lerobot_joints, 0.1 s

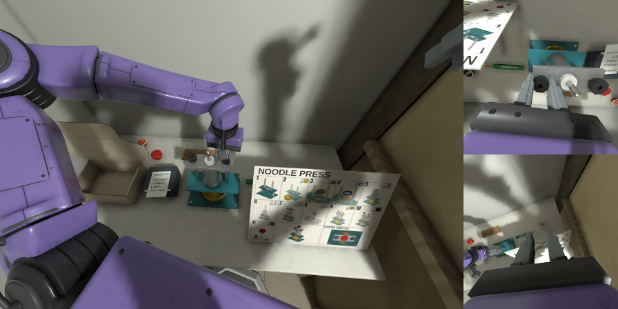R joints 156 42 66 90 83 108 3, 499 -199 575, 50 5 -86, 11 -99 0, 28. L joints 140 38 46 118 98 80 -136, 427 151 248, 0 0 -100, -13 99 0, 29. Torso joints 744. Base. Camera 121 25 693, 58 20 -79, 33 -94 0
{"right_j1.pos": 155.6, "right_j2.pos": 41.7, "right_j3.pos": 65.8, "right_j4.pos": 90.2, "right_j5.pos": 83.2, "right_j6.pos": 108.3, "right_j7.pos": 3.1, "right_grip.pos": 29, "left_j1.pos": 139.8, "left_j2.pos": 37.9, "left_j3.pos": 46.0, "left_j4.pos": 118.1, "left_j5.pos": 98.5, "left_j6.pos": 79.8, "left_j7.pos": -136.3, "left_grip.pos": 31, "t1.pos": 743.7, "forward.pos": 0.0, "left.pos": 0.0, "turn_left.pos": 0.0}

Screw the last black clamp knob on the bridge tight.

{"right_j1.pos": 155.6, "right_j2.pos": 41.8, "right_j3.pos": 65.8, "right_j4.pos": 90.3, "right_j5.pos": 83.2, "right_j6.pos": 108.2, "right_j7.pos": 3.1, "right_grip.pos": 29, "left_j1.pos": 139.3, "left_j2.pos": 37.8, "left_j3.pos": 46.6, "left_j4.pos": 117.9, "left_j5.pos": 97.9, "left_j6.pos": 80.6, "left_j7.pos": -151.3, "left_grip.pos": 0, "t1.pos": 743.7, "forward.pos": 0.0, "left.pos": 0.0, "turn_left.pos": 0.0}
